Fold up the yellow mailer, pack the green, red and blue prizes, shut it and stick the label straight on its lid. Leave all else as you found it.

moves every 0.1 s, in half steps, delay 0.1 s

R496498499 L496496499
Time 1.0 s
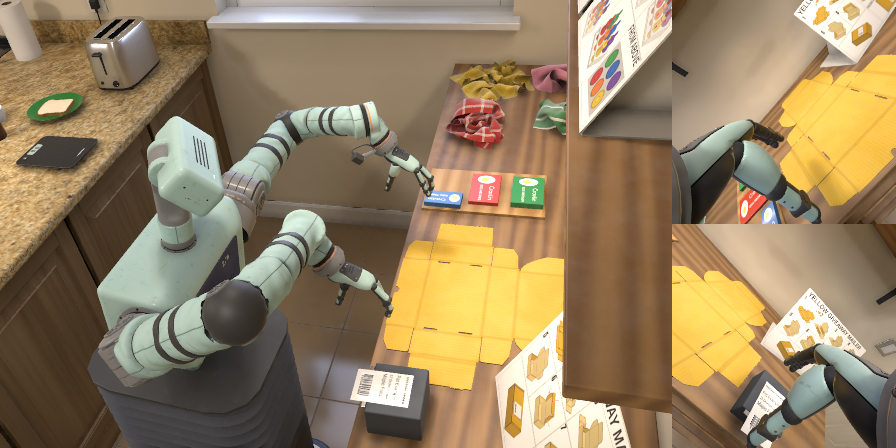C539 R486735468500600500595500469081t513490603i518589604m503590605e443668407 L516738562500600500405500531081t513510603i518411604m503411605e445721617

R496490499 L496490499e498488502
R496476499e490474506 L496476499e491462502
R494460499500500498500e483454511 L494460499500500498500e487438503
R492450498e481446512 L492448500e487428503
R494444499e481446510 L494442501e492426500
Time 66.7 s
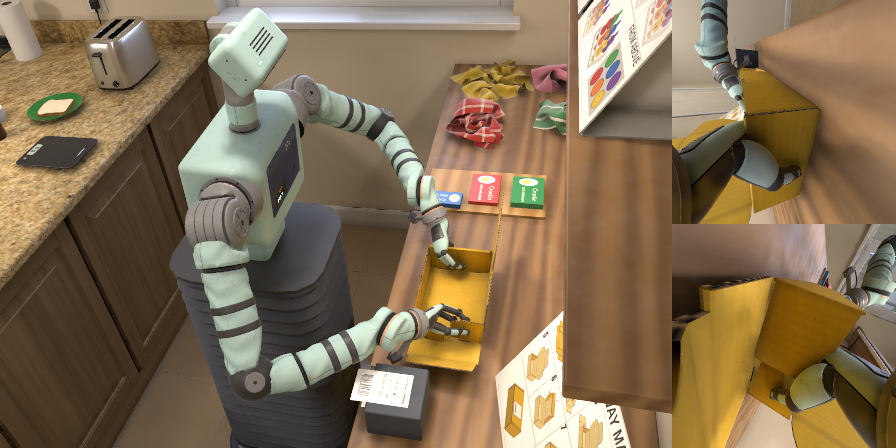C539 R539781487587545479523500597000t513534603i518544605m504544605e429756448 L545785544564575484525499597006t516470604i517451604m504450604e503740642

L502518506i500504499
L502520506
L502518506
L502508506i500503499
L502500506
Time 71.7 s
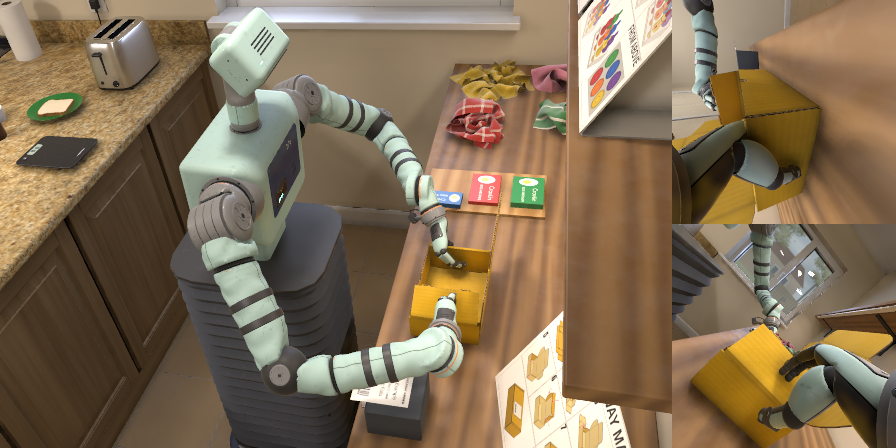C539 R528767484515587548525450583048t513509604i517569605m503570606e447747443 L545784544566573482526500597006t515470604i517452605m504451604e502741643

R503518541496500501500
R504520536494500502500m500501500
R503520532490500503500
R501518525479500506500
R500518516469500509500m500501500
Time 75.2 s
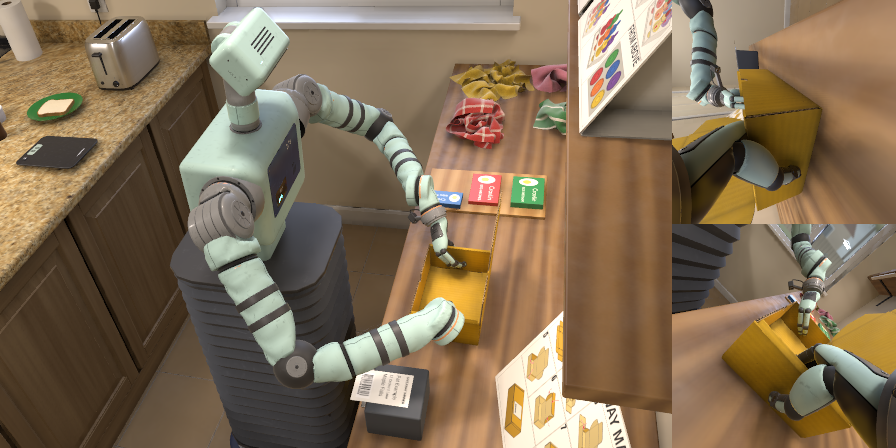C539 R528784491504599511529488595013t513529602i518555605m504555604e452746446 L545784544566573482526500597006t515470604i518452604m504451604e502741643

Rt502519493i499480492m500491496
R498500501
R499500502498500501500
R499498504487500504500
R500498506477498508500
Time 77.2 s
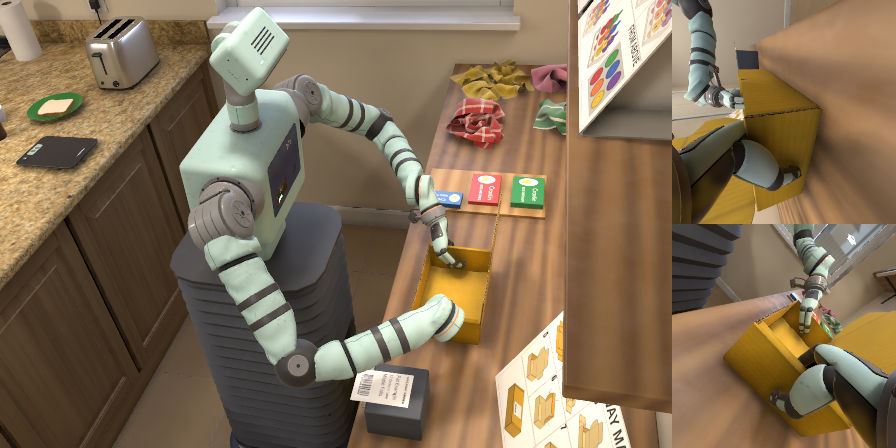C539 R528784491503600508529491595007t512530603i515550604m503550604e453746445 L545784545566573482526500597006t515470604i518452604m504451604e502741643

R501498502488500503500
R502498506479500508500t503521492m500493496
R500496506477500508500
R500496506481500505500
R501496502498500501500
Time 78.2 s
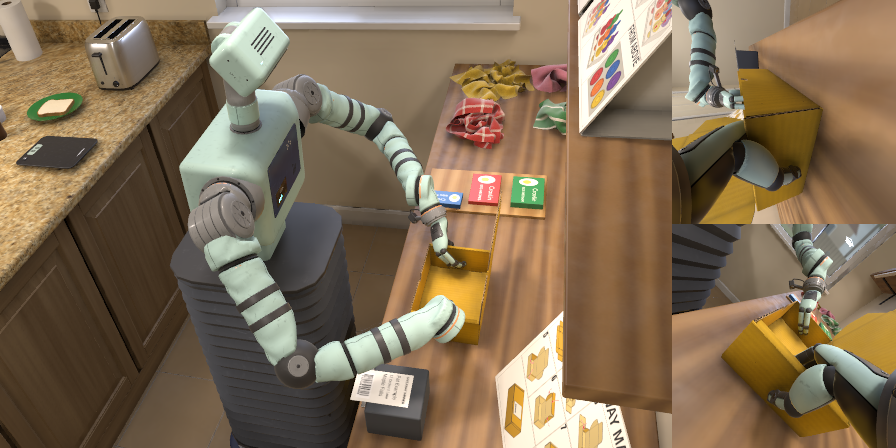C539 R528784491504599512529487595006t514530603i521547604m503548603e453746445 L545784545566573482526500597006t515470604i518452604m504451604e502741643

R498498501510500497500
R499498502490500503500
R499496504483500505500t501521491m501495498
R499496504483500507500 Lt501491497
R499496502489500505500
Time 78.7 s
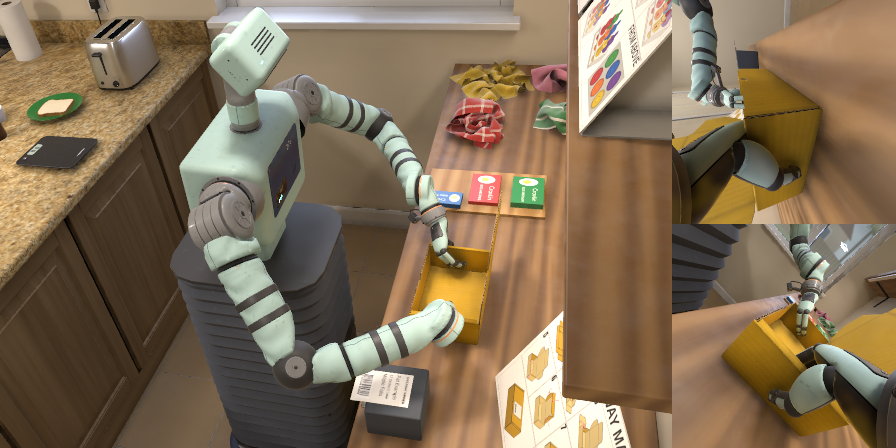C539 R528784490503599510530490595005t514530603i521548604m504548603e452745445 L545784545566573482526500597006t515470604i518452604m504451604e502741643

hold
hold
R499502502490500480500t500518492i496487493m500496498
R497504503480500458500t500513495i496489495m500498499e451534510
R495506504478502452500t500510497i497492497m500499500
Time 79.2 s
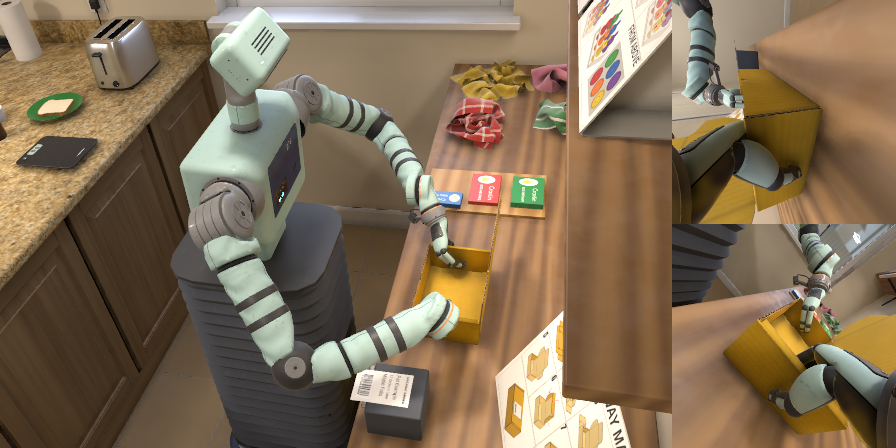C539 R528784490513599503529493595005t514531603i519547604m504548603e451746445 L545784545566573482526500597006t515470604i518452604m504451604e502741643

R497510503478502452500t500507498i499493498m500499500
R498512501476502451500t500506499i499495498
R498512501476502451500t500506499m500500499
R498514501481502455500t501505499
R499516498485500461500t501505498i500496499m500501500
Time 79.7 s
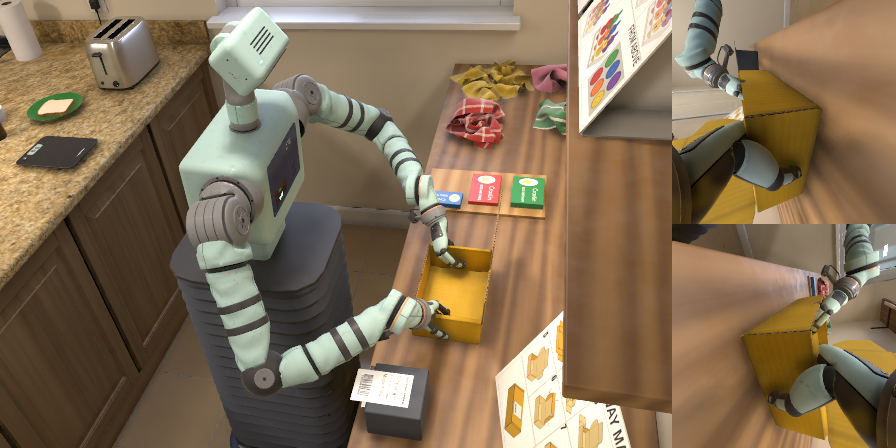C539 R529785491555582484529499596007t513529604i517547604m504549603e434756450 L545784545567573482526500597006t515470604i518452604m504451604e502741643

R499516496491500474500t500507497i500499499m500502501
Re478514517
R498510494
R497506497t499507498i500500501
R497512497i500499500
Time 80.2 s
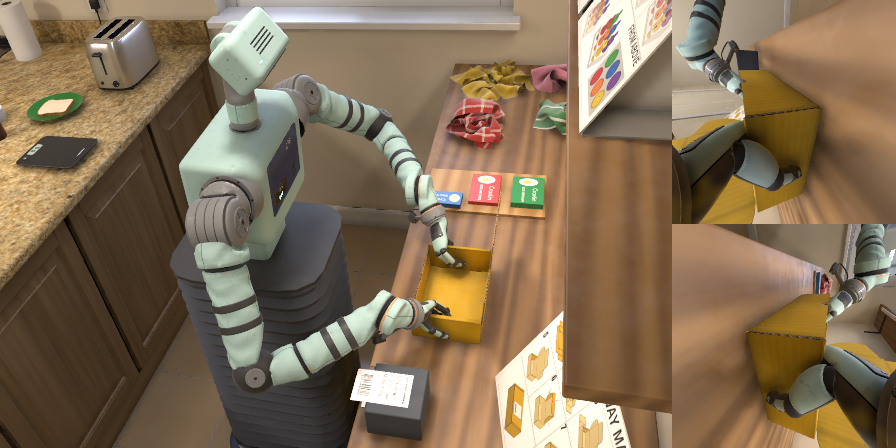C539 R529785491563575479531501595008t515528604i517547603m504551604e429760454 L545784545567573483526500597006t515470604i518452604m504451604e502741643

R497518497
R497520497m500499501
R496518495i500499500
R498508494
R499498496t499508498
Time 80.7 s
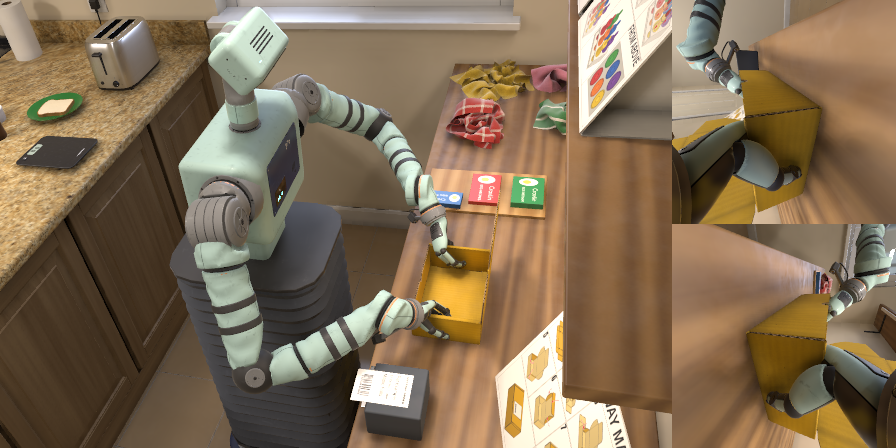C539 R529785491563575479531501595008t514528604i517547603m504550605e429760454 L545784545567573482526500597006t515470604i518452604m504451604e502741643

R497498497i500498500
hold
Ri500497499m500499499
Rt499508498
Li499503499
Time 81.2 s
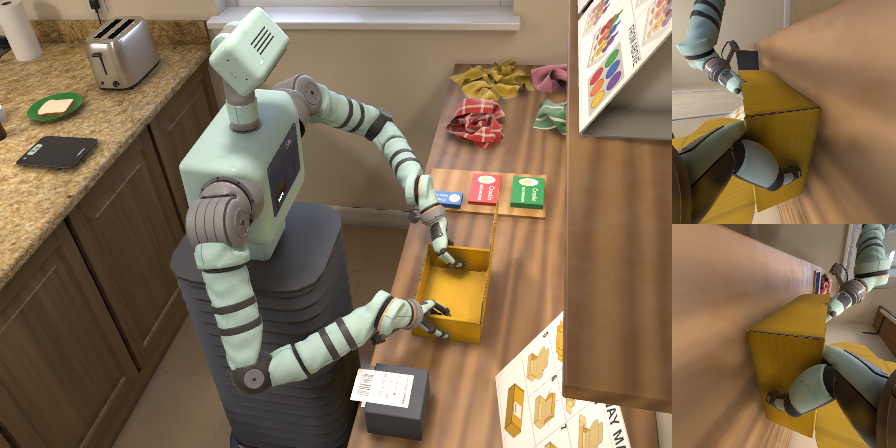C539 R529784491565573478531501595007t515528604i517547604m504549604e428760454 L545784545567572482526500597006t515470604i518452604m504451604e502741643

Lt500498500i500493501m499498500
Lt499517503i501472501m499482502
Lt499541498i501453495m499458498
Lt498550490i500450487m500447489
Lt498541486m501457486
Lt498527485
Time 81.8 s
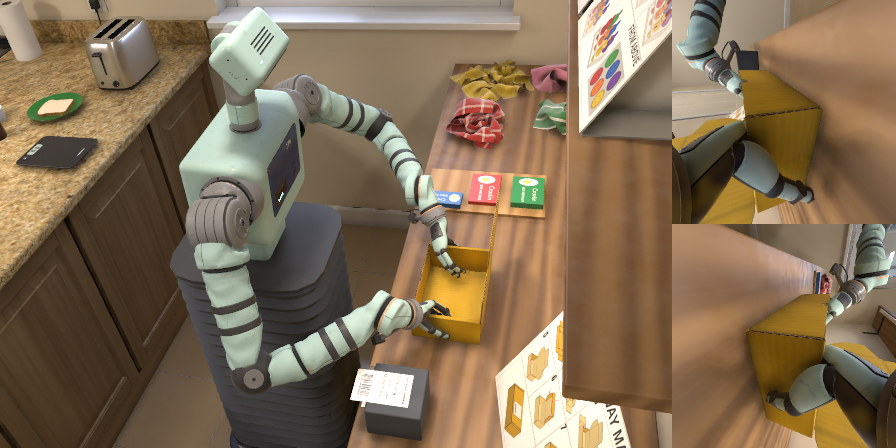C539 R529784491565573478531501595007t515529604i517547604m504549604e428760454 L545784545567572482526500597079t514504605i518410602m503414604e502741643

Lt500514490i500491494m500490493
Lm500496497
Rt499506498 L500496500501502502500t500499501i500502502m500503503
R499498498t500502499i500499500 L493458504504504513500t500491507i500510508m500510508
R499496498t500499500i500501500m500501500 L486416510507502527500t500489509i500512509m500512509
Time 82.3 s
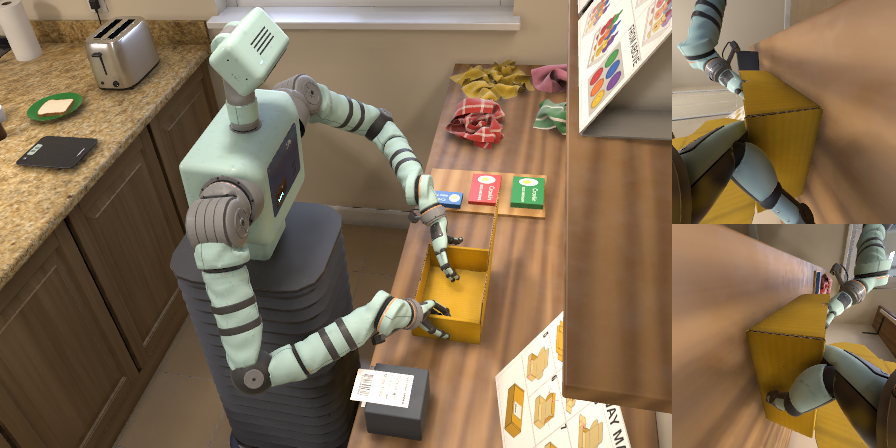C539 R529784491565573478531501595007t515529604i517547604m504549604e428760454 L545784545566573482526500596081t513530590i518391591m504391592e503740643

R498494499t500498500i500501500m500502500 L486408516508496537500t500490507i500507505m500505504
R496484499500498500500t500498500i500502500m500502500 L490418524505486540500t500495503m500503501
R486448502504498513500t500498500i500502500m500503500 L498440532502472539500t500500499i500507503m500502501
R476412503510498528500t500494500i500506500m500506500e543462455 L506462538499462535500t500506496i500502501
R473398491510492537500t499491500i500510501m500509501e557440436 L511474539496458532500t500501499
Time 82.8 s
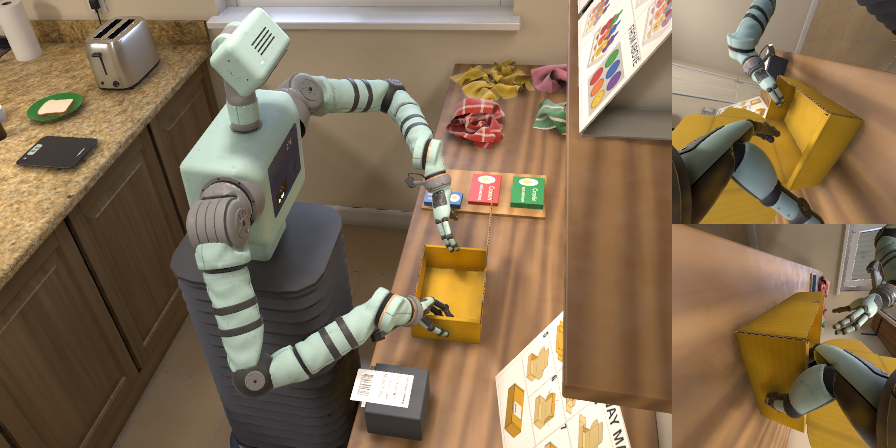C539 R528779490562576480529500596012t515526604i517549604m504551604e430758451 L542764550541591491515503599081t513519599i518403600m504401599e512721648

R473398476508484537500t498492500i500510501m500508501 L513480538498456532500t500495502i500501500
R476406457505474534500 L513480538498456532500t500487506i500508503m500504501
R477412440504468530500m500503501 L513480540498456532500t500499501i500499500m500501501
R476412434504464530500i500502500 L511480540498456532500t500499500i499500500m500501500
R477416438506466528500e531410460 L511480539497460528500t500504498i500495498m500498500
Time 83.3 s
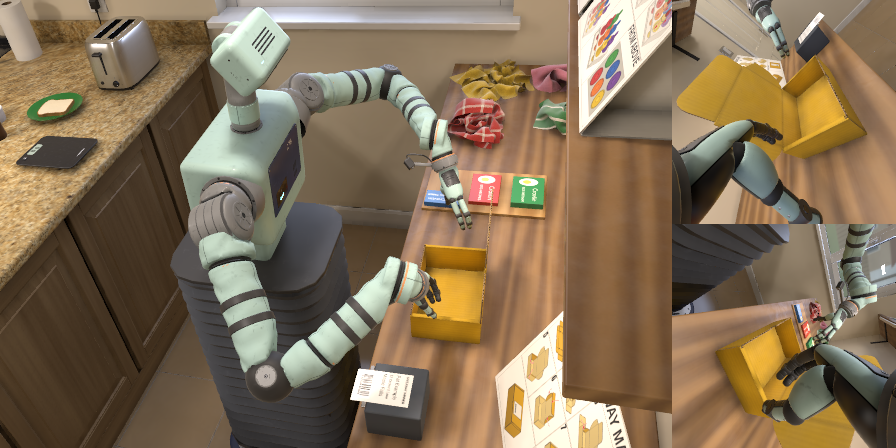C539 R521754482538592494512502599031t513517604i517560605m504561605e442735431 L545759562514599500472504596081t513514601i518409602m504404601e511713654

R487446462505478517500 L507486525498476517500m500499500
R497480488 L500494508
hold
hold
hold
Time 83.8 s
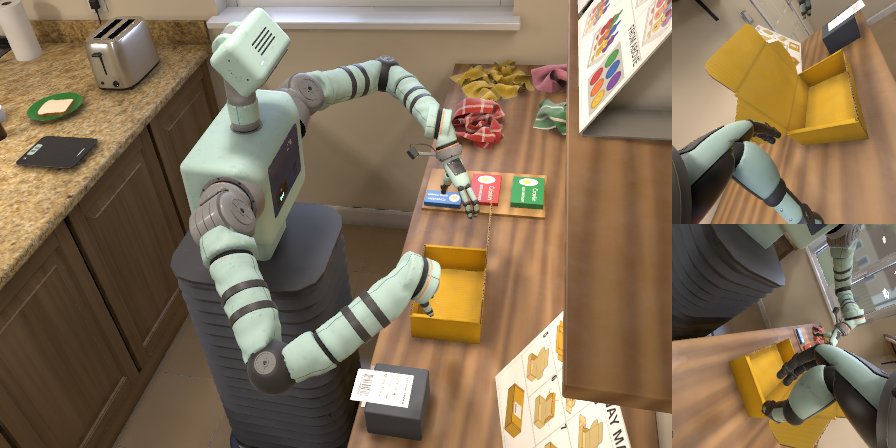C539 R518743474526597502495500600032t513517604i518562605m504561605e446723426 L546756567500600500454500589081t513518599i518404600m504403601e510709656

hold
R496498499
L496498499
hold
L498498501500498500500
hold
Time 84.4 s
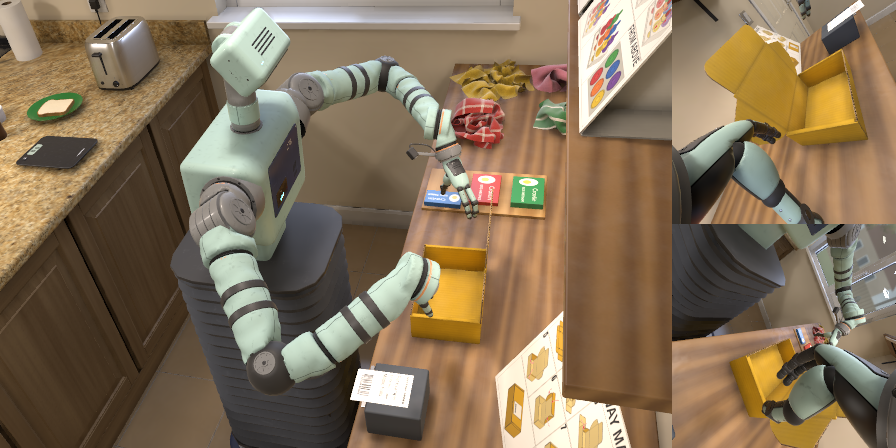C539 R517743474526597502495500600032t513517604i518562605m504561605e446723426 L546756567500600500454500589081t513518599i518404600m504403601e510709656

L498498501
L504500515500490500500
L518502543500468500500
R496498501 L527504561500454500500
L529504567499450498500
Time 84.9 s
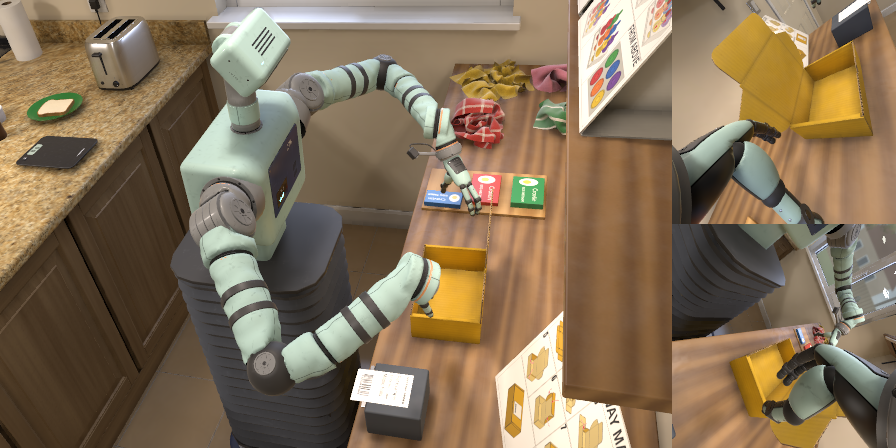C539 R518743474526597502495500600032t513517604i518562605m504561605e446723426 L548757571500600500443500582081t513518599i518404600m504403601e508708659

L529506567499450498500
L531506568502450499500
L540508568502450499500
L552508569500452500500
L570510564502462499500
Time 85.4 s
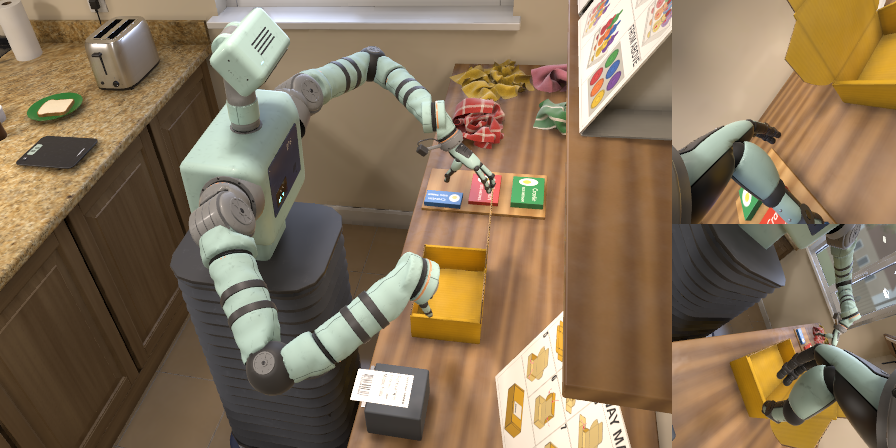C539 R517743474526597502495500600032t513517604i518562605m504561605e446723426 L558759590500600500412500547081t513518599i518404600m504403601e501705665

L583514554502476499500
L592514541501488498500
L598514533501496498500
L599514529
L599514529
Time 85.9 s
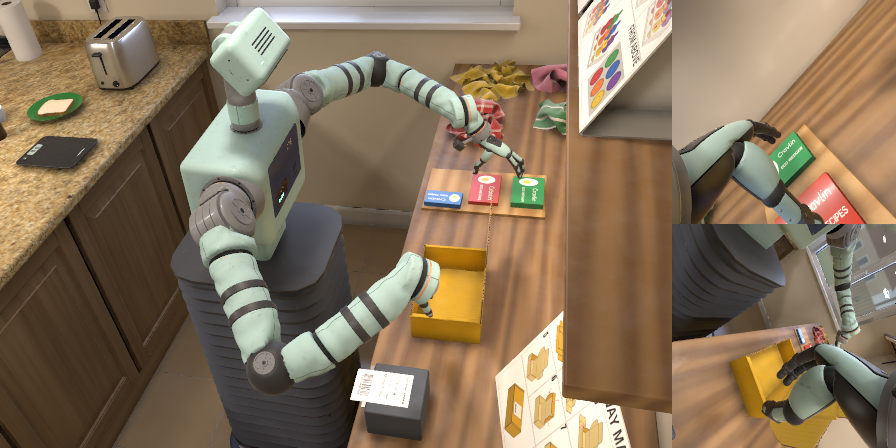C539 R517743474526597501495500600032t513517604i518562605m504561605e446723426 L584764605499600500404499527081t513518599i518404600m504403601e508710658

L588524525
L565538517
L538534510
L515516502
hold
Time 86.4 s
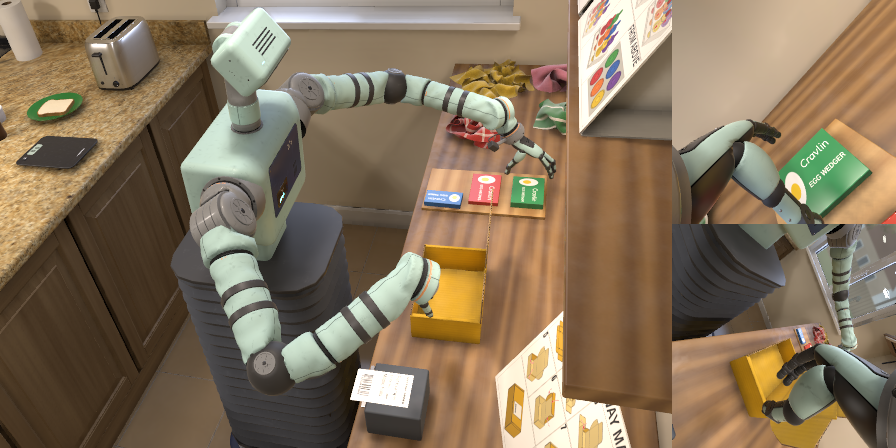C539 R517743474526597502495500600032t513517604i518562605m504561605e446723426 L602772610499600500404499527081t513518599i518404600m504403601e514716648

hold
hold
hold
hold
L500496500
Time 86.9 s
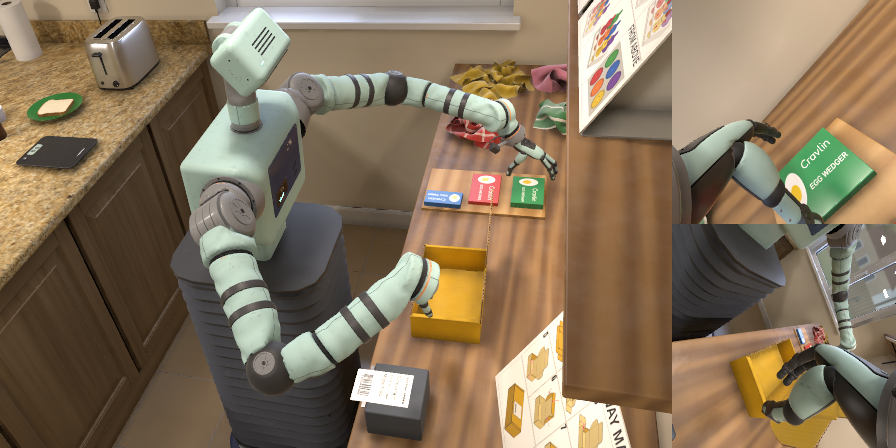C539 R517743474526597502495500600032t513517604i518562605m504561605e446723426 L602773610500600500404500527081t513518599i518404600m504403601e514716648

hold
L498494499
hold
hold
L495524497
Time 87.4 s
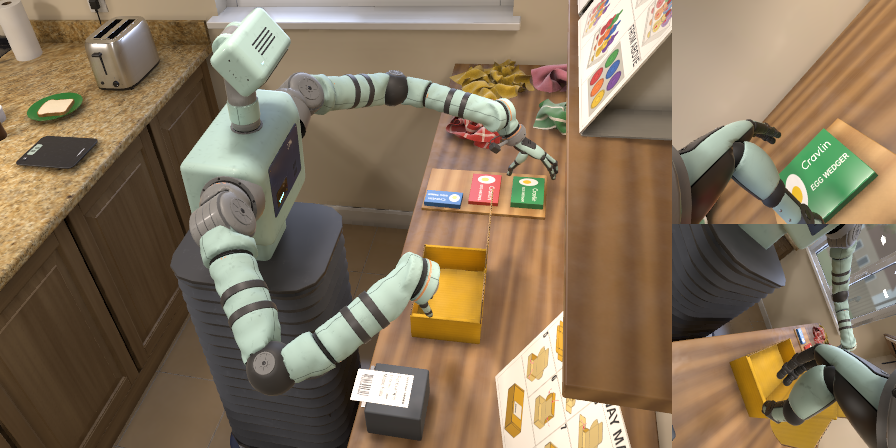C539 R517743474526597502495500600032t513517604i518562605m504561605e446723426 L603772610500600500404500528081t513518599i518404600m504403601e514716648

L493548496
L493546496
L496534499
L496528499
L498524501
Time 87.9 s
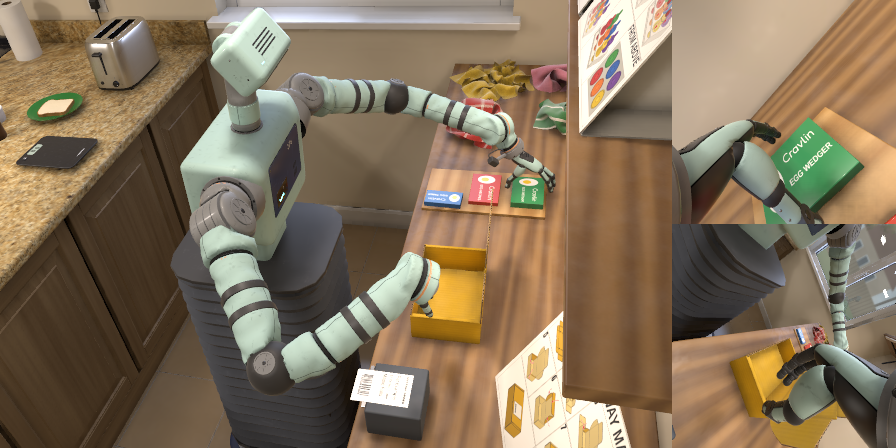C539 R517743474526597502495500600032t513517604i518562605m504561605e446723426 L602783609500600500404500528081t513518599i518404600m504403601e514721645

L498514499
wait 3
L498496501
hold
Lt500495503i500506504m500506503
Lt500490505i500512505m500511504
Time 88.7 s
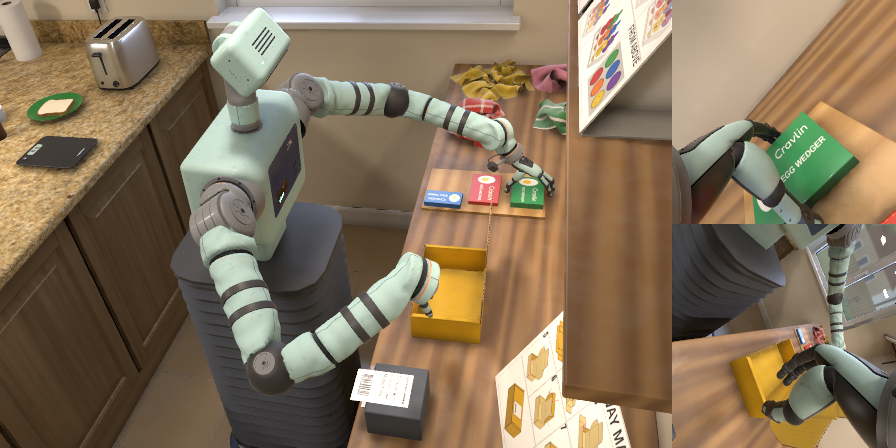C539 R517743474526597502495500600032t513517604i518562605m504561605e446723426 L602786609500600500404500528081t513518599i518404600m504403601e514723644

Lt500490505i500513504m500512503
Lt500491503i500511502m500511502
Lt500498500i500499500m500497500
Lt500492502i500501501m500496500
Lt500486502i499506502m500499500
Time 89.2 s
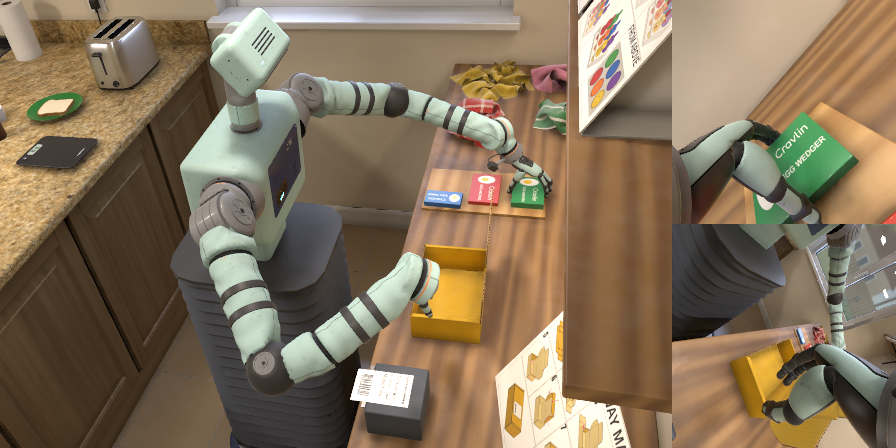C539 R517743474526597502495500600032t513517604i518562605m504561605e446723426 L602786609500600500404500528081t513511603i518414604m504414605e514723644

Li499510502m500502500
L498490501t501487502i499512503m500506501
L498476501t501481504i500519503m500513501
L498450501t501482503
L496420499t501480503m500509500
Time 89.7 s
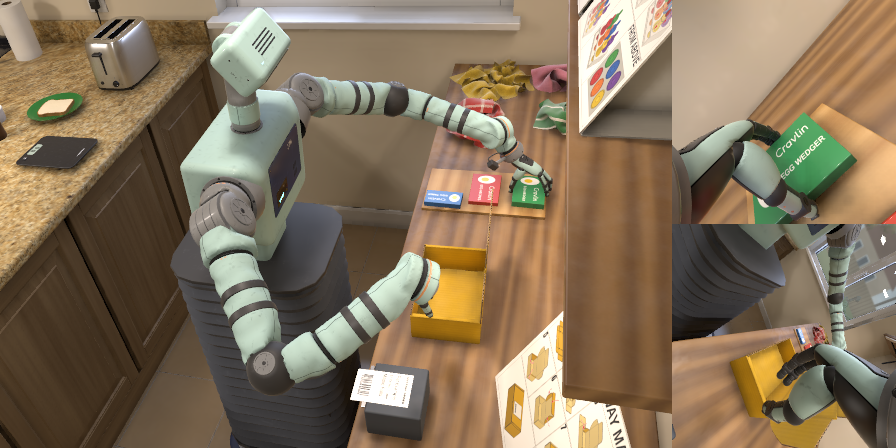C539 R517743474526597502495500600032t513517604i518562605m504561605e446723426 L602784609500600500404500527081t513508603i518414605m504414605e514722645

L482406497i499514502
L462410490
L439430484
L416460475
L403482471499500502500
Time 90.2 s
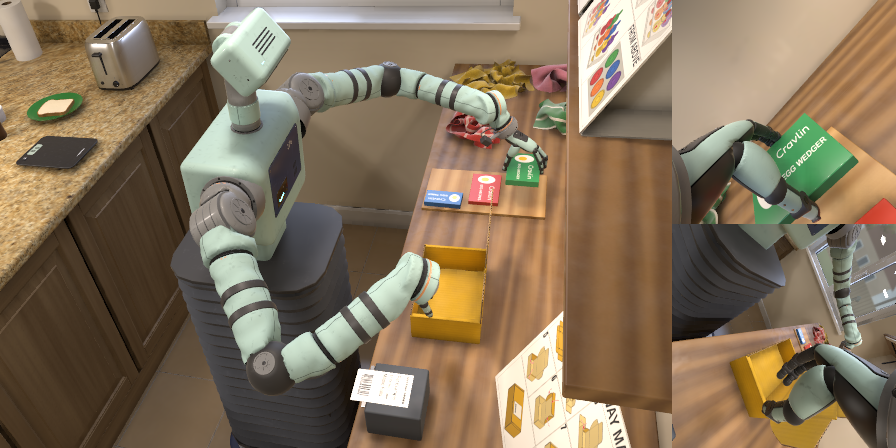C539 R517743474526597502495500600032t513517604i518562605m504561605e446723426 L595763607501600501404501527080t513509604i518415605m503416605e511711655

L398490470
L400492468
L400494461499498502500
L409494448
L423496432
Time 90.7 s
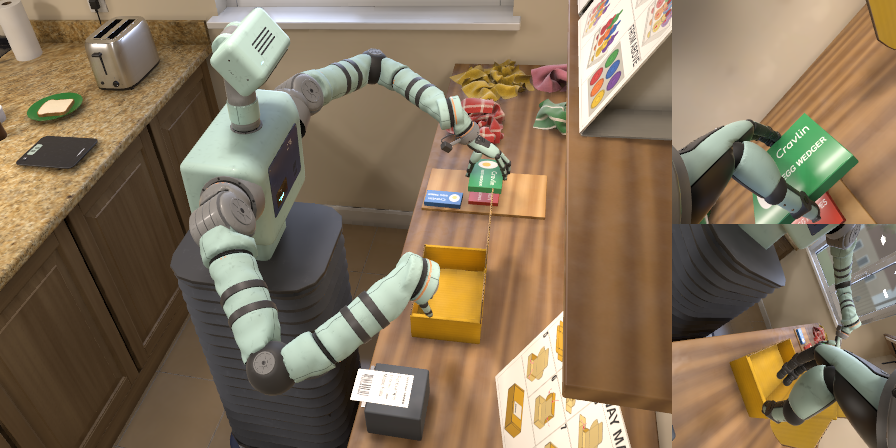C539 R517743474526597502495500600032t513517604i518562605m504561605e446723426 L568760598501600500404501526080t513509604i518415605m503416605e502707664

L438498418501500502500
L450498408
L455500405
L457500404
L457498404
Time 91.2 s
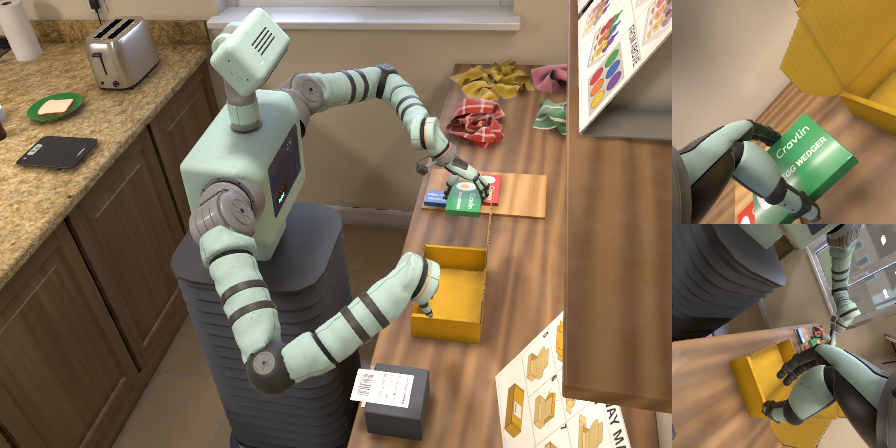C539 R517743474526597502495500600032t513517604i518562605m504561605e446723426 L552761575500600500403500526080t513509604i518415605m503416605e510716654

L457498404500498500500
L461498405e538524404
L465498404
L469498405
L475500409498500501500
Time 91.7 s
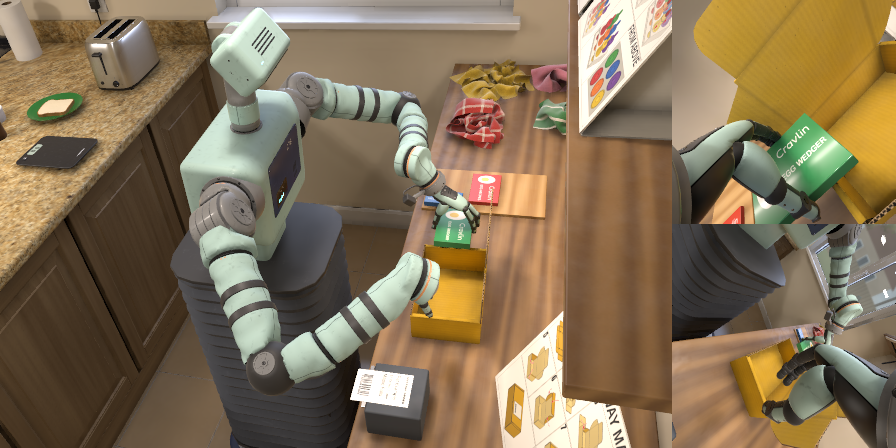C539 R517743474526597501495500600032t513517604i518562605m504561605e446723426 L542761548500600500403500525080t513509604i518415605m503416605e521724628

L476500413t499479503
L478498419
L482504426
R499496502 L484516436
L490516455
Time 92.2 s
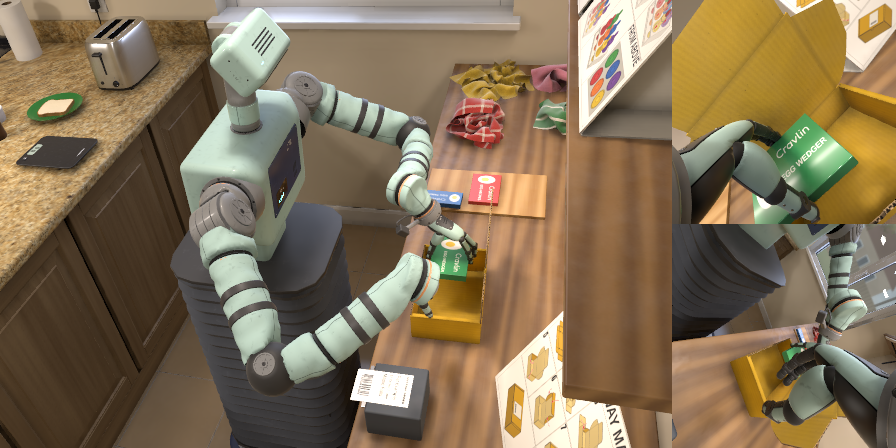C539 R517743473526597502495500600032t513517604i518562605m504561605e446723426 L536762524500600500403500525081t512509604i518415605m503416605e523728603

L495506483
L498500501
hold
hold
hold
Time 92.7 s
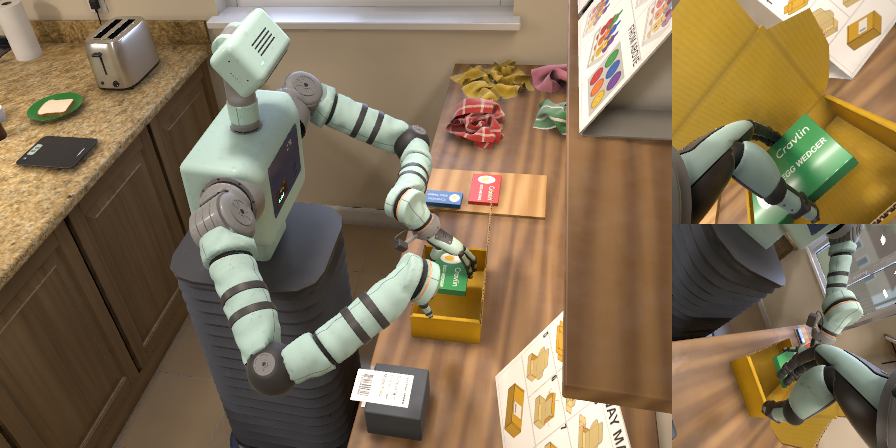C539 R517743474526597502495500600032t513517604i518562605m504561605e446723426 L535765517500600500403500525081t512509603i518415605m503416605e522729598

L499496502500498500500t501480503
L499496504
hold
hold
hold
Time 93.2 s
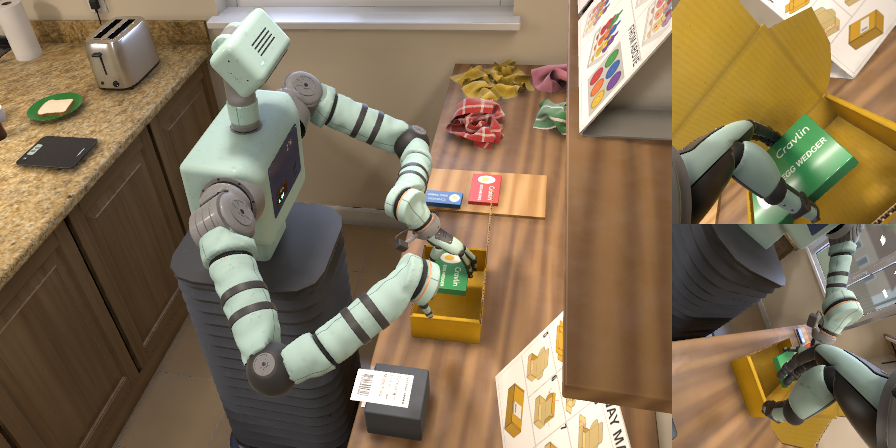C539 R517743473526597502495500600032t513517604i518562605m504561605e446723426 L535765517500600500403500524081t512509603i518415605m503416605e522729598

L499536504
L499574504
L499584504e485528504
L499580504e486522502
L499558502
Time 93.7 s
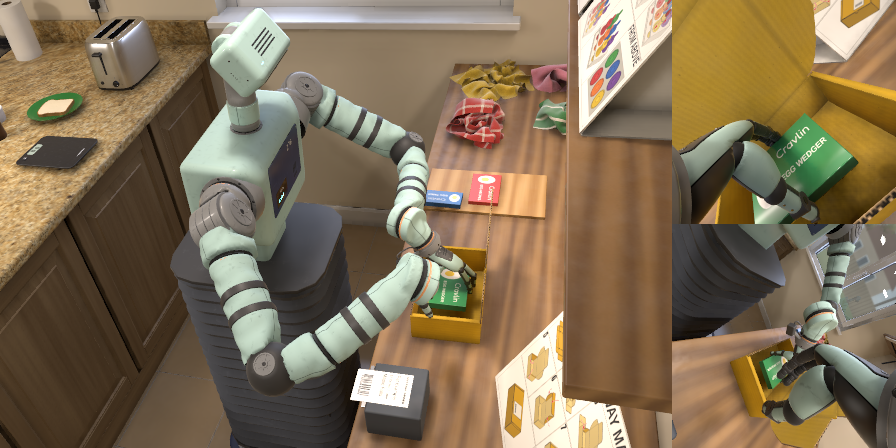C539 R517743473526597502495500600032t513517604i518562605m504561605e446723426 L535783518500600500403500524081t512509603i518415605m503416605e518735599

L499530502
L497512503
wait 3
Lt501490502i500507501m500504500
Lt499500500i500501500m500501500
Lt500501500i500499500m500499500
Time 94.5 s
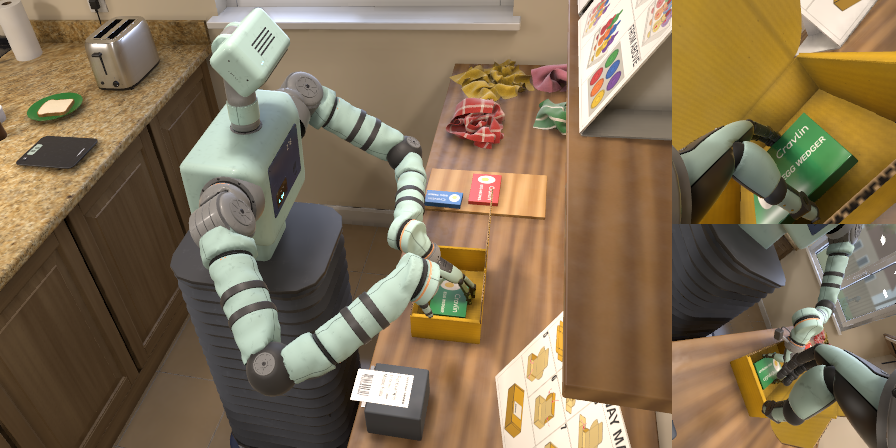C539 R517743473526597502495500600032t513517604i518562605m504561605e446723426 L535787518500600500403500524081t513509603i518415605m503415605e517737599

Lt500501500i500499500m500498500
Lt500501500i500499500m500498500
Lm500497500
Lt500506497i500492497m500492498
Li500491496
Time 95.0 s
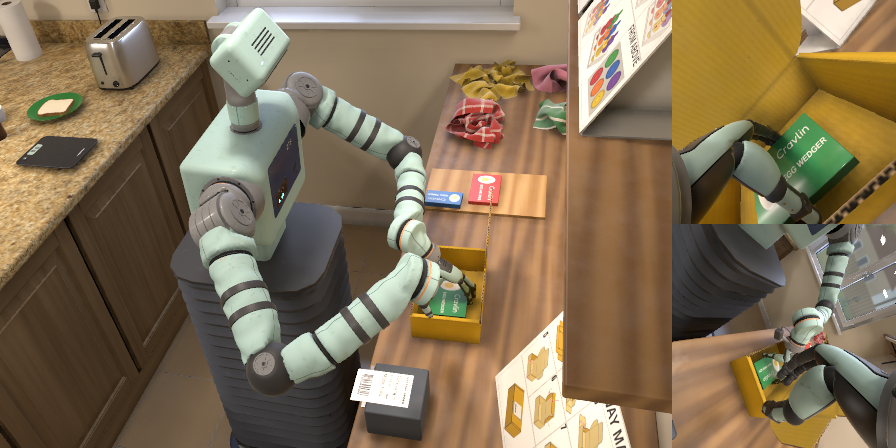C539 R517743473526597502495500600032t513517604i518562605m504561605e446723426 L535787518500600500403500524081t512513602i518412604m503413605e517737599

Lt500504498i500493497m500495498
Lt500499500i500498499
Li500501500
hold
hold
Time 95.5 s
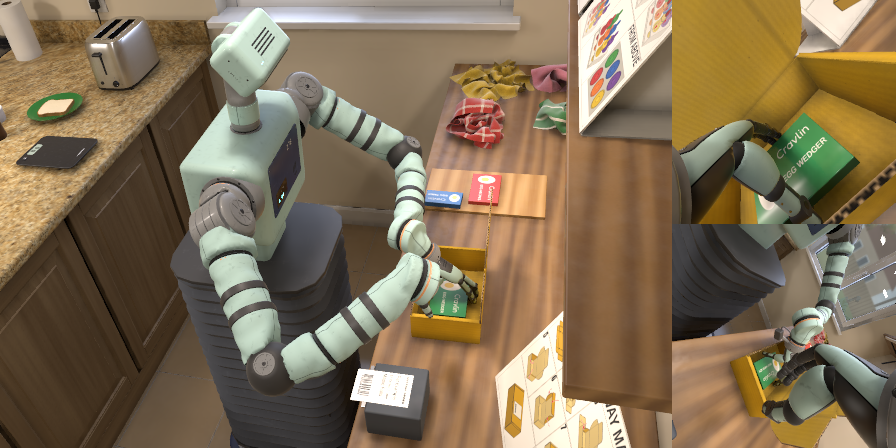C539 R517743473526597502495500600032t513517604i518562605m504561605e446723426 L535787518500600500403500524081t512517600i518405601m503406603e517737599

Lt500499500
hold
hold
L499474502
L499430502
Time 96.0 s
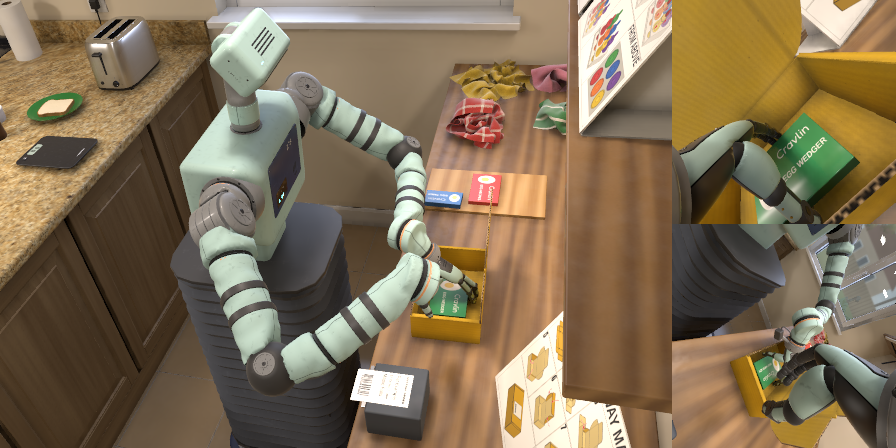C539 R517743473526597502495500600032t513517604i518562605m504561605e446723426 L535787518500600500403500524081t512515601i518406601m503405603e517737599

L498402507e523466500
L499394511e525458501
L503414534
L513446569
L518472595
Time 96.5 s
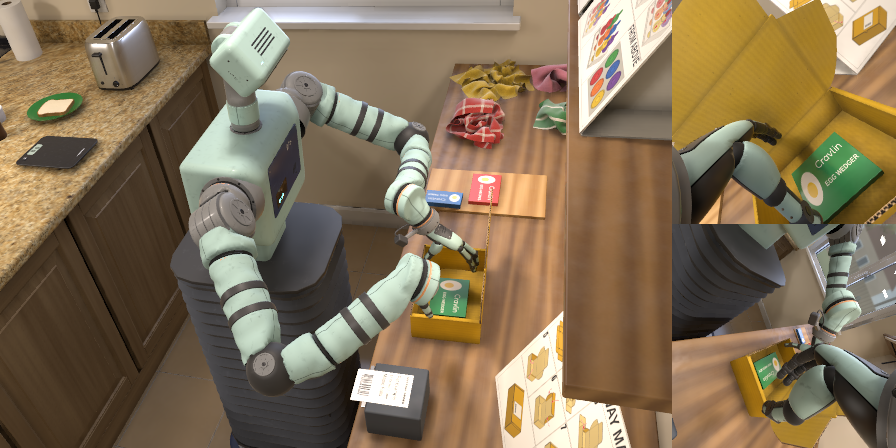C539 R517743473526597502495500600032t513517604i518562605m504561605e446723426 L536764523500600499403500524081t512515601i518406601m503405603e522729602

L521488606
L523492606502502499500
L525494605
L530494602
L534494599
